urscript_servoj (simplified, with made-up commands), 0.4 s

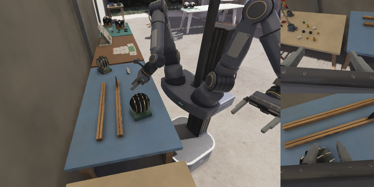R joints -42 26 -3 120 110 -59 119, 435 -106 201, 56 -37 -74, -56 -83 0, 45. L joints 59 -16 -42 131 54 74 35, 190 430 246, 88 -6 -47, -13 -98 -12, 110. Torso joints 483. Base. Camera 717 562 694, -35 -71 -61, -87 49 -7
right: servoj([-0.7275, 0.4565, -0.0478, 2.0900, 1.9125, -1.0298, 2.0809])
right: rq_move(151)
left: servoj([1.0283, -0.2837, -0.7307, 2.2947, 0.9492, 1.2985, 0.6022])
left: rq_move(0)
set_torso([0.483])
set_base([0.000, 0.000, 0.0000])

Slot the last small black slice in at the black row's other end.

right: servoj([-0.5930, 0.4673, -0.1890, 2.0515, 1.9938, -1.1220, 2.2420])
right: rq_move(128)
set_base([0.000, 0.000, 0.0003])
